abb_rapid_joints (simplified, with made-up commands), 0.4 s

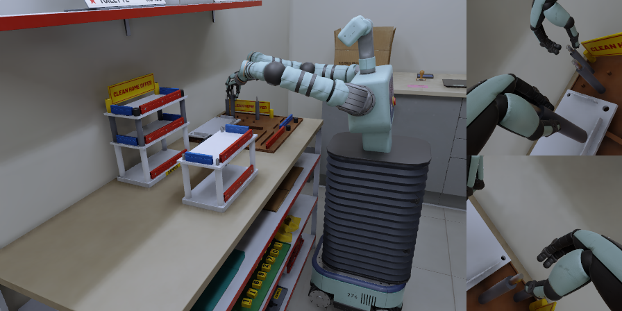R joints 94 33 -48 51 79 -75 42, 746 -104 1061, 16 4 -99, 95 25 16, 32, tips 13 17 105, 18 62 106, 4 62 106. L joints 114 40 -95 71 96 -49 56, 685 23 1056, 17 -7 -98, -91 38 -19, 15, tips 13 -25 105, 17 -51 106, 3 -53 105. Torso joints 212. Base. Camera -90 1597 1507, 41 -82 -40, -90 -43 -5
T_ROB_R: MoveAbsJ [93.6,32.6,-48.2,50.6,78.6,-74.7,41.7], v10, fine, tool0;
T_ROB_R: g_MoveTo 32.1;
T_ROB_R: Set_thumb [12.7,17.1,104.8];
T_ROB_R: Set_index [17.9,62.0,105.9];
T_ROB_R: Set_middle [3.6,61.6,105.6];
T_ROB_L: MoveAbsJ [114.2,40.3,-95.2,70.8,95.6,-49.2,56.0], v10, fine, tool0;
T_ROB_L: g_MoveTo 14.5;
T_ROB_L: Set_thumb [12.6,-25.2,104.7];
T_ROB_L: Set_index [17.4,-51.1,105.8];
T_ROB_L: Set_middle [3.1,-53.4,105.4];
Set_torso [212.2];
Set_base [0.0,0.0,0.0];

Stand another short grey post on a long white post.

T_ROB_R: MoveAbsJ [92.3,30.4,-48.9,48.4,75.9,-71.0,40.6], v80, fine, tool0;
T_ROB_R: g_MoveTo 32.2;
T_ROB_R: Set_thumb [12.8,16.8,104.8];
T_ROB_L: MoveAbsJ [116.2,53.3,-95.9,78.0,98.9,-53.0,55.8], v300, fine, tool0;
T_ROB_L: g_MoveTo 0.5;
T_ROB_L: Set_thumb [13.9,-39.6,100.6];
T_ROB_L: Set_index [16.8,-41.7,102.8];
T_ROB_L: Set_middle [3.6,-48.0,103.5];
Set_base [0.0,0.1,0.0];
